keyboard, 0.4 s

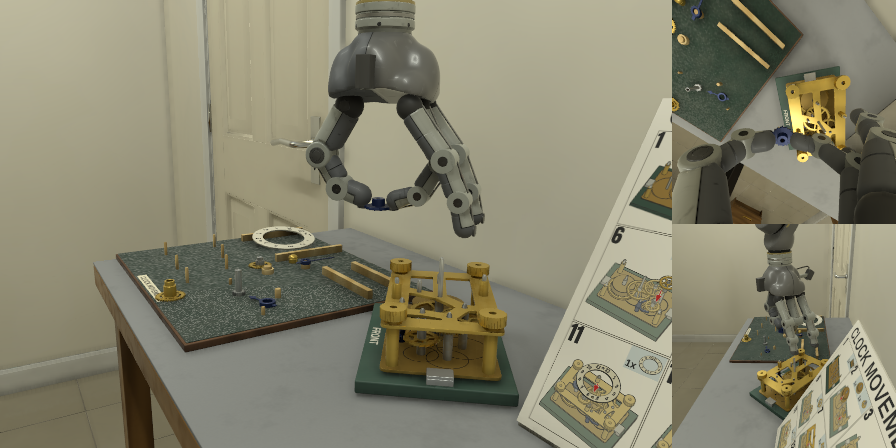R 48 115 594, 0 100 1, 93 0 -38, 17, tips 0 -23 158, 30 95 176, 0 18 160, -30 95 176. Base. Camera 267, 0 22 97, 100 -1 0

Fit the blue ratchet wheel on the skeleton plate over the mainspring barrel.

> d58 f9 s1 q12 x15
